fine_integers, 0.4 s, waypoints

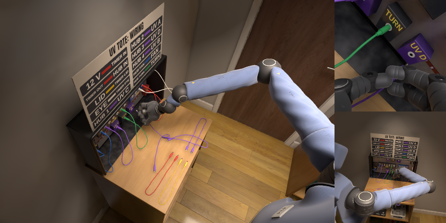R 938 -120 78, 63 22 -75, 74 -49 47, 0, tips 0 -8 159, 15 2 159, -15 6 160. Base. Camera 311 341 1132, 41 -45 -79, -68 -73 7
93761,-11978,7751,23621,14964,10296,0,0,-805,15942,1517,190,15897,-1517,563,16012,0,0,0

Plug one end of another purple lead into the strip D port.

95546,-11825,6871,23542,14937,10423,35,0,-389,15627,1517,67,15861,-1517,159,15822,-3,2,3
